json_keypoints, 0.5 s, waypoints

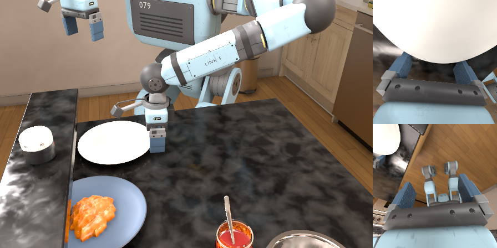R 511 1 244, 0 0 -100, 0 -100 0, 94. L 577 288 19, 4 -5 -100, -75 -67 0, 94. Camera 1165 759 536, -71 -45 -54, -53 85 -1
{"right": {"points": [511.0, 1.2, 364.3, 511.0, 58.2, 244.3, 511.0, -55.8, 244.3]}, "left": {"points": [572.3, 293.7, 139.1, 534.4, 249.8, 19.6, 619.5, 325.7, 19.1]}}

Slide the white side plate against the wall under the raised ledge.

{"right": {"points": [511.1, 1.1, 364.6, 511.1, 58.1, 244.6, 511.1, -55.9, 244.6]}, "left": {"points": [618.3, 241.0, 139.3, 580.9, 196.9, 19.7, 666.1, 272.6, 19.5]}}
